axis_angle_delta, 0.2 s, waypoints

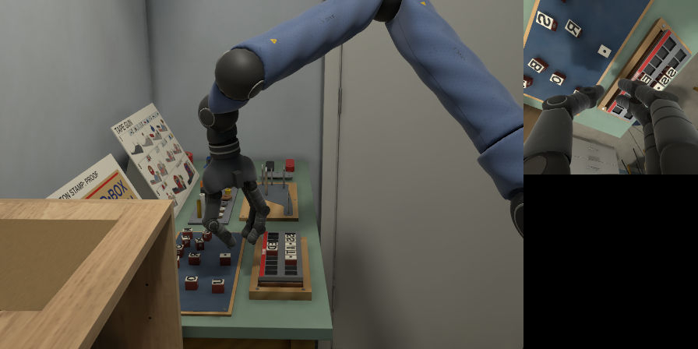R 601 -531 101, -14 -2 -99, -98 -14 14, 20, tips 0 -22 177, 15 21 178, -15 20 178. Base. Camera 875 383 523, -32 -90 -29, -94 34 -1

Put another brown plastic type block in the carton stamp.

position: 5.5 -0.2 0.0; rotation: -0.01 -0.14 0.99 12.6; gripper: 2.1; thumb: 0.0 0.0 0.0; index: 0.0 0.0 0.1; middle: 0.0 0.0 0.0
base: 0.0 0.1 0.0
